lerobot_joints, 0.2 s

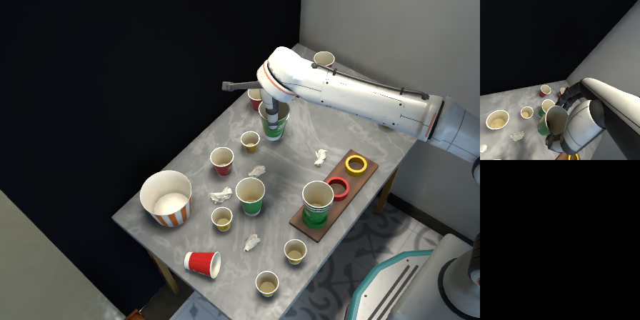R joints -16 12 78 -62 91 47, 669 53 275, 3 1 -100, 60 -80 1, 68, tips 22 19 177, 34 109 178, 9 109 178, -14 58 89, -30 56 80. Torso joints 234. Base. Camera 178 628 1152, 42 -38 -82, -74 -67 -7
{"j1.pos": -15.9, "j2.pos": 12.2, "j3.pos": 77.5, "j4.pos": -62.1, "j5.pos": 91.0, "j6.pos": 46.8, "grip.pos": 50, "thumb_x.pos": 21.8, "thumb_y.pos": 19.4, "thumb_z.pos": 177.1, "index_x.pos": 34.0, "index_y.pos": 108.7, "index_z.pos": 178.0, "middle_x.pos": 9.0, "middle_y.pos": 108.8, "middle_z.pos": 178.2, "ring_x.pos": -13.7, "ring_y.pos": 57.9, "ring_z.pos": 89.1, "little_x.pos": -30.1, "little_y.pos": 55.9, "little_z.pos": 80.2, "t1.pos": 234.4, "forward.pos": 0.0, "left.pos": 0.0, "turn_left.pos": 0.0}

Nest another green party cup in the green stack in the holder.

{"j1.pos": -19.8, "j2.pos": 6.1, "j3.pos": 85.1, "j4.pos": -65.0, "j5.pos": 95.7, "j6.pos": 50.8, "grip.pos": 48, "thumb_x.pos": 21.8, "thumb_y.pos": 21.7, "thumb_z.pos": 177.0, "index_x.pos": 33.8, "index_y.pos": 108.5, "index_z.pos": 177.9, "middle_x.pos": 9.0, "middle_y.pos": 107.6, "middle_z.pos": 178.0, "ring_x.pos": -13.8, "ring_y.pos": 58.0, "ring_z.pos": 89.1, "little_x.pos": -29.6, "little_y.pos": 56.0, "little_z.pos": 79.9, "t1.pos": 234.4, "forward.pos": 0.1, "left.pos": 0.0, "turn_left.pos": 0.0}
